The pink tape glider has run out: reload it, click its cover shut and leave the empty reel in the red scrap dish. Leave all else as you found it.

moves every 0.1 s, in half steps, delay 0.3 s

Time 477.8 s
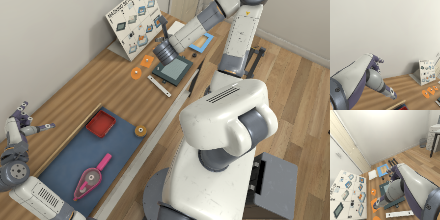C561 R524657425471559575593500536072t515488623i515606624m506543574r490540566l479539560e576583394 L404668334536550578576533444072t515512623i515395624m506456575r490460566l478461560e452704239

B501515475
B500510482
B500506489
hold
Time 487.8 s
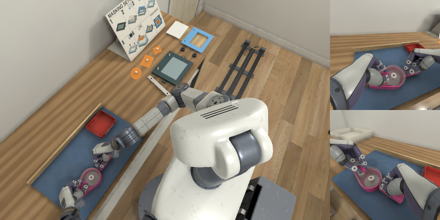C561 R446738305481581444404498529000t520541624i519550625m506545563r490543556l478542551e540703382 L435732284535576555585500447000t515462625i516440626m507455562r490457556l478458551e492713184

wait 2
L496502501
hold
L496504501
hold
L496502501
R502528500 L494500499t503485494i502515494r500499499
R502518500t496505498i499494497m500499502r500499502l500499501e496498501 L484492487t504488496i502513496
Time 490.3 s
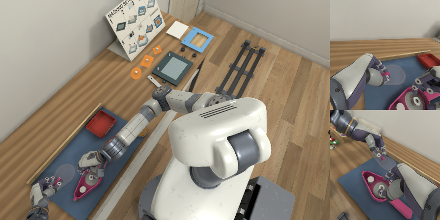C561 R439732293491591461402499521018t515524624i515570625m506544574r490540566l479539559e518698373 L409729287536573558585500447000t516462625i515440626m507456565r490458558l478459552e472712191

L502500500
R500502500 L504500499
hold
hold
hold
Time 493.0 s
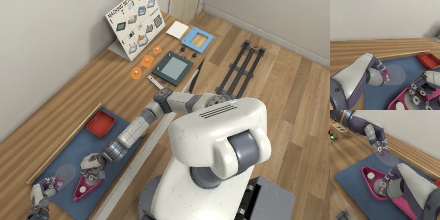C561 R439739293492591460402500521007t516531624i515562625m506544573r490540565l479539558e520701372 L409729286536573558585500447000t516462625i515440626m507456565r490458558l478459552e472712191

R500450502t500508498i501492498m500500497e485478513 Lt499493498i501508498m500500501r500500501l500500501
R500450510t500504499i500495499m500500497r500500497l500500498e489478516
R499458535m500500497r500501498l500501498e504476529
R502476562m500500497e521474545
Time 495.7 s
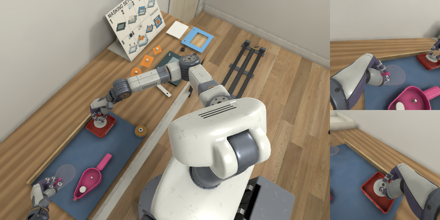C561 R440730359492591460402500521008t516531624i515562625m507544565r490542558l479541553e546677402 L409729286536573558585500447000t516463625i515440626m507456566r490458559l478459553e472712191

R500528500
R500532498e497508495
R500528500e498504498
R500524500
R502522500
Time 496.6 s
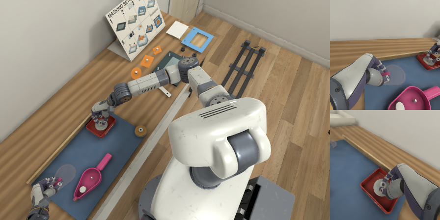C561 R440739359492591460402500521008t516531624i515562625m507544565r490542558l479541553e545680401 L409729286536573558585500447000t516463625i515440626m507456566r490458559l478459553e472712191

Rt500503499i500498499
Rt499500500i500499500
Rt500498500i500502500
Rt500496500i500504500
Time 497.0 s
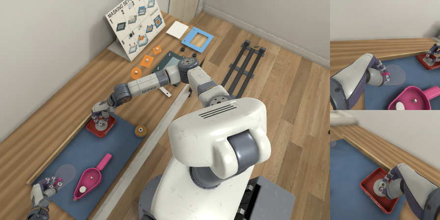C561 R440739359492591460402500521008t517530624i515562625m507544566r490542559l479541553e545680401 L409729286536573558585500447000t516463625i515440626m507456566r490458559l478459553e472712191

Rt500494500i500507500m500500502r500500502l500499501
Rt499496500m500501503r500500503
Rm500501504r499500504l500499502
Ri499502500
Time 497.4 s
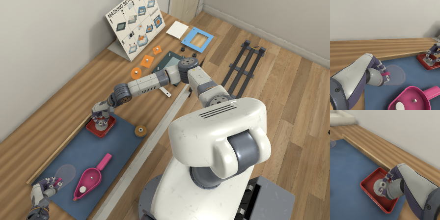C561 R440739359492591460402500521014t516526624i515566625m507544567r490542559l479541554e545680401 L409729286536573558585500447000t516463625i515440626m507456566r490458559l478459553e472712191

R500490500l500500502
R500470500t499500500m499500502r500500502
R508456500l500500502
R529456496i500499500m500500502
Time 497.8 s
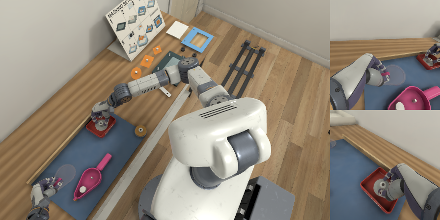C561 R440738359492591460402500521018t516524624i515570625m507545570r490542563l478540556e545679401 L409729286536573558585500447000t516463625i515440626m507456566r490458559l478459553e472712191

R555470491r500499501l500500502
R582488490
R599500488m500499501r500499501l501500501
R605506485r500499501
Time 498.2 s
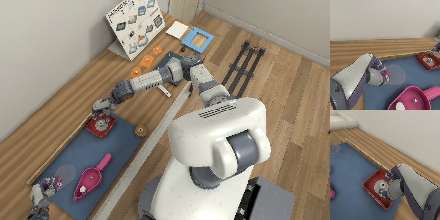C561 R446730358492592461402500521018t515524624i515570625m506545572r490542564l478540558e551676403 L409729286536573558585500447000t516463625i515440626m507456566r490458559l478459553e472712191

R603506484m500499501
R601506484m500500501
R599504486
R595506487
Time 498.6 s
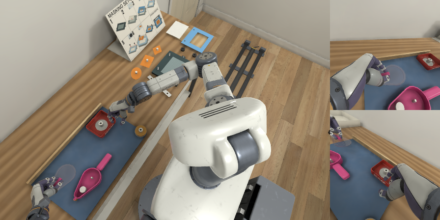C561 R467731355491592461402500521017t515524624i515570625m507544573r490540566l479540559e570673405 L409729286536573558585500447000t516463625i515440626m507456566r490458559l478459553e472712191

R578504487
R555504491
R532502494
R513502498
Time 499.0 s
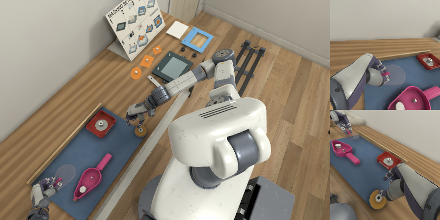C561 R486731353491592461402500521018t515524624i515570625m507544574r490540566l479540559e586666404 L409729286536573558585500447000t516463625i515440626m507456566r490458559l478459553e472712191

hold
hold
hold
R502514500500500502500
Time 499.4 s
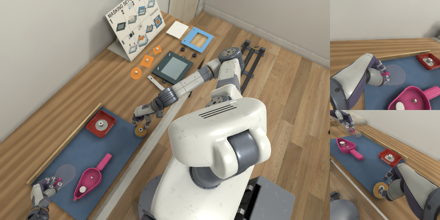C561 R491732352492591460402500521018t515524624i515570625m507544574r490540566l479540559e589663403 L409729286536573558585500447000t516463625i515440626m507456566r490458559l478459553e472712191

R504526503
R504530503
R502528500
R500526500e489506502
R500522500e491504502
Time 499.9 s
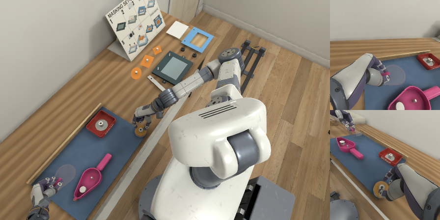C561 R491735352491591460402499521018t515524624i515570625m507544574r490540566l479540559e589665403 L409729286536573558585500447000t516463625i515440626m507456566r490458559l478459553e472712191

Re496504499
R500504500
hold
hold
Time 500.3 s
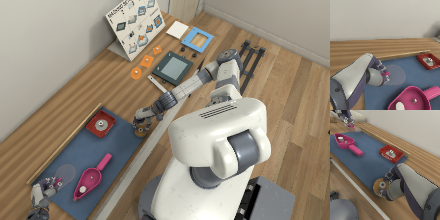C561 R491740352491591460402499521017t515525624i515570625m507544574r490540566l479540559e588666403 L409729286536573558585500447000t516463625i515440626m507456566r490458559l478459553e472712191

Rt499504500i500495500
hold
Ri500495500
Rt499504500i500495500
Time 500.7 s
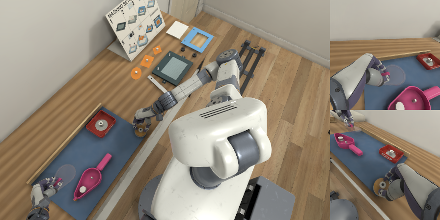C561 R491740352491591460402499521017t516525624i515569625m507544574r490540566l479540559e588666403 L409729286536573558585500447000t516463625i515440626m507456566r490458559l478459553e472712191

Rt499504500i500495500
Rt499504500i501494500
Rt499501499i500497499
Rt500506498i501493498m500500499r500500499
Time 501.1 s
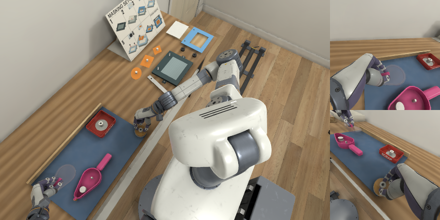C561 R491740352491591460402499521010t516528625i515563626m507544574r490540566l479540559e588666403 L409729286536573558585500447000t516463625i515440626m507456566r490458559l478459553e472712191

Rt500511497i502489496m500500497r500500497l500500497
Rt500513497i502487496
R502500500m500500497r500500497l501500497
R502480500m500500497r500500497l501501498
R498458498t500510498i502489497m500500497l501501498
R488446487t501507498i501494498m500500497r500500497l500500498
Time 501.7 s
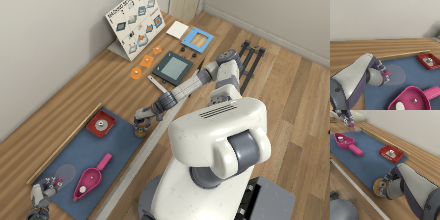C561 R491740352491591460402499521008t516530624i515562625m507544571r490540563l478540556e588666403 L409729286536573558585500447000t516463625i515440626m507456566r490458559l478459553e472712191

R473448472t502505499i501495499m500500497l500500498
R454468448m500500497r500501498l500501498
R435486428l500501499
R425498417r500502499
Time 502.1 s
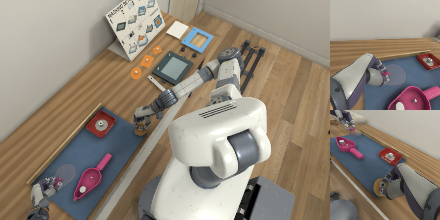C561 R490732351491591460402499521009t515529624i516562625m507544568r490540560l479540554e587665404 L409729286536573558585500447000t516463625i515440626m507456566r490458559l478459553e472712191

R424500415e388582479
R424500415
R425500415t501507498i501493498
R424500415t500506498i500494498
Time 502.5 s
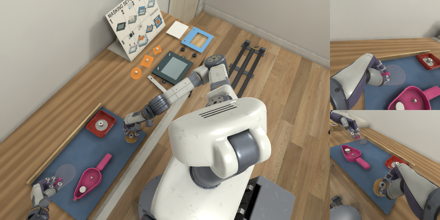C561 R476729336491591460402500521009t516529624i516562626m507544565r490541558l478541553e567681401 L409729286536573558585500447000t516463625i515440626m507456566r490458559l478459553e472712191

R424500413e389550445
R425500415t501507499i501493498
R425500415t501509498i501492498m500500499
R427500418t501510498i501491497m500501498r500501499l500500499
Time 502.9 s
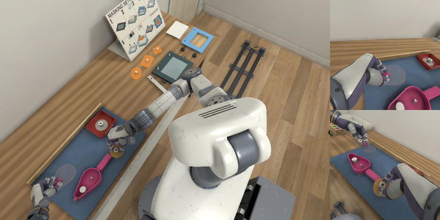C561 R460729318491591460402500521009t516529624i515562626m507544565r490542558l478541553e543694391 L409729286536573558585500447000t516463625i515440626m507456566r490458559l478459553e472712191

R432502423t501511497i501489497r500501498e418516434
R448510443t502512497i502488496l500501499e443508450
R467514463t502513496e466506465
R487512483m500500499
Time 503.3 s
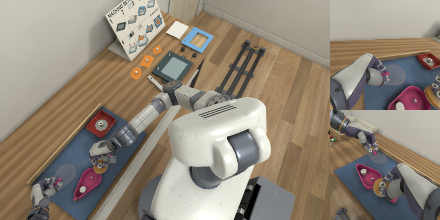C561 R445729300491591460402500521009t516529624i515561625m507545564r490542558l478541552e524700377 L409729286536573558585500447000t516463625i515440626m507456566r490458559l478459553e472712191

R497504495t501511497i502490497
Rt500506499i501494498
Rt500505499i500495498m500500501r499500501l501499501
Rm500499502
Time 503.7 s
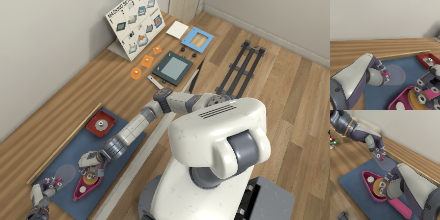C561 R439731293491591460402500521008t516530624i515561625m507545563r490543556l478542551e519701372 L409729286536573558585500447000t516463625i515440626m507456566r490458559l478459553e472712191

Ri501495499r500499502
Rt501506499m500499502l500500501
R500500502
hold
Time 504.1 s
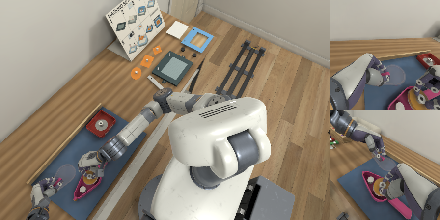C561 R439731293491591460402499521009t516529624i515562625m507544564r490543557l479541552e519701372 L409729286536573558585500447000t516463625i515440626m507456566r490458559l478459553e472712191

hold
hold
R502508500
R504518501
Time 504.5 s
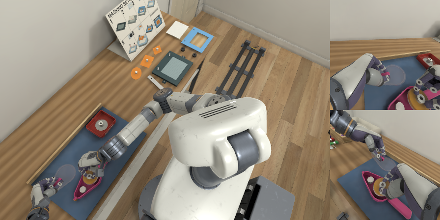C561 R439731293491591460402499521009t516530624i516563626m507544566r490542558l478541553e520701372 L409729286536573558585500447000t516463625i515440626m507456566r490458559l478459553e472712191

R504524501
R502524500
R500526500
R500524500
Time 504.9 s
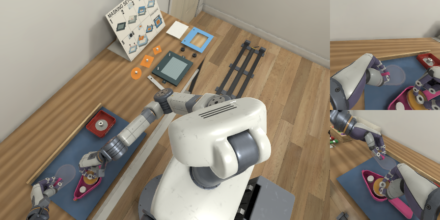C561 R439734294491591460402499521009t516530624i516563626m507544566r490542558l478541553e521702372 L409729286536573558585500447000t516463625i515440626m507456566r490458559l478459553e472712191

R500514500
hold
hold
R500500500
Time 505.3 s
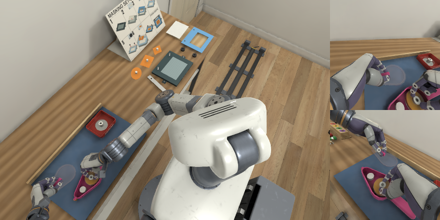C561 R439739294491591460402499521009t516530624i516563626m507544566r490542558l478541553e522703371 L409729286536573558585500447000t516463625i515440626m507456566r490458559l478459553e472712191

Rt501504499i500495499
Rt500501500i500498500
Rt500499500i500501500
Rt500497500i500503500
Rt500495500i500505500
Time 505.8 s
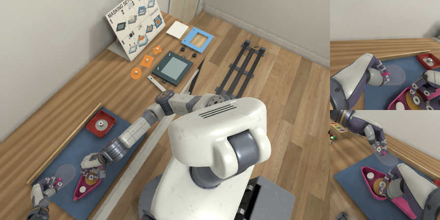C561 R439739294491591460402499521009t516529625i515563626m507544566r490542558l478541553e522703371 L409729286536573558585500447000t516463625i515440626m507456566r490458559l478459553e472712191

Rt500495500i500506500m500499503r500500502l500499502
Rt499497500m499500505l500499504
Rm499500506l500500503
Ri500500499m500500502r500500502l500500503
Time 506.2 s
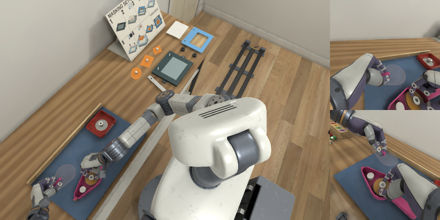C561 R439739294491591460402499521016t516525625i515568626m507543566r490542559l478541553e522703371 L409729286536573558585500447000t516463625i515440626m507456566r490458559l478459553e472712191

Rm500500502 Lt500493498
R502496500t500501500m500500502r500500502
R505480505r500500502l501500501
R505460513498500500500m500500502
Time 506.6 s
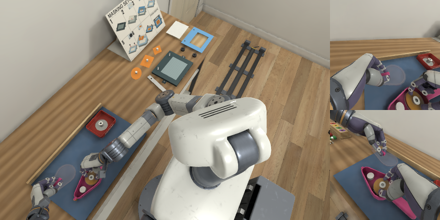C561 R439739294491591460402499521018t515524625i515569625m506543571r490542562l478540557e522703371 L409729286536573558585500447000t516463625i515440626m507456566r490458559l478459553e472712191

R501448523496500501500r500500502e496476528
R494448531494500501500l500499501 L502500498
R472468549483498503500r500499501 L518498491
R450490563474498505500r500499501 L536498483
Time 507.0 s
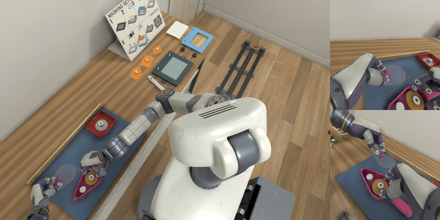C561 R440732296491591459402499521017t515525625i515570625m506543574r490542564l479540558e522701374 L409729286536573558585500447000t515463625i515440626m507456566r490458559l478459553e472712191

R448500563474500507500 L561498474
R462500545480500506500r500499501 L577500471e569496461
R479500524489502504500 L586504487502502500500e573500474
L582508507504504501500e564506489
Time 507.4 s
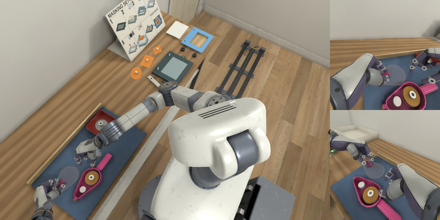C561 R432728307489584446402500520017t515525625i515570625m506543574r490541565l478539559e526697381 L416728283536573558585500447000t515463625i515440626m507456566r490458559l478459553e478711186

L562516517
L536522515
L514516509500502498500
L504506503
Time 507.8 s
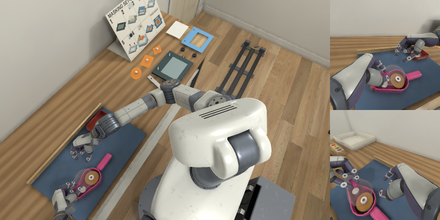C561 R429727310487581442402499521017t515525625i515570625m506543574r490540566l478539559e526696382 L432730283536573559584502446000t515463625i515440626m507456566r490458559l478459553e491712183

hold
hold
L498504500498498498500
L498508500498496498500
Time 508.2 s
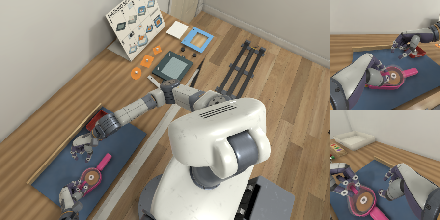C561 R429727310487581442402499521017t515525625i515570625m506543574r490540566l478539559e526697382 L434732284537572558584501445000t515463625i515440626m507456566r490458559l478459553e493713183

L500510502498496498500
L500510500
L500512500
L500518500
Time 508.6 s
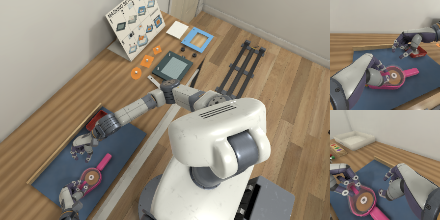C561 R429727310487581442402499521017t515525625i515570625m506543574r490540566l478539559e526697382 L434733284537572558585500447000t515463625i515440626m507456566r490458559l478459553e493713184

L500522500
L500528498t501493498i501508497
L502532500t500491497i501509497m500499499r500500499l501500499
L502532500t498489497i501510497r500500498
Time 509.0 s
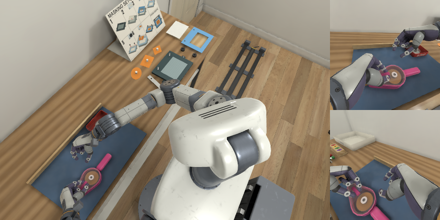C561 R429727310487581442402499521017t515525625i515570625m506543574r490540566l478539559e526696382 L434735284537572559585500447000t516463625i516441626m507456566r490458559l478459553e494713184

Lt498487496i501511497m500499498l500499498
Lt498486495i501512496r500499498
Lt498484494i501513495m500500498
hold
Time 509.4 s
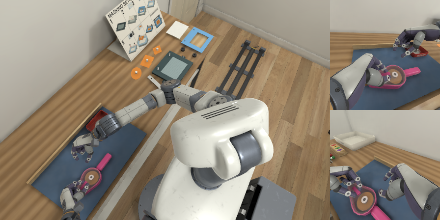C561 R430727309487581442402499521017t515525625i515570625m506543574r490540566l478539559e526697382 L434736284536571560585502447001t518464625i517442626m507455564r490457557l478458551e494713184

Lt498484495
L502518498
L504506499494500499500
L502496500
L502490500
L500488498
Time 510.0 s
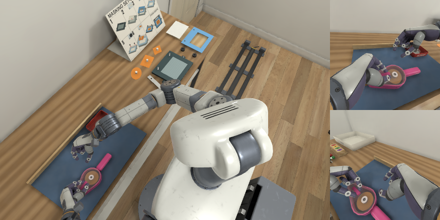C561 R429727310487581442402499521017t515525625i515570625m506543574r490540566l478539559e526697382 L434736284536572559585501447000t517463625i516441625m507455563r490457556l478458551e494713184

Lt501490497i502510497
Lt501493498i501507498m500500501
Lr500501501l501500501
Lm500500502l501501501
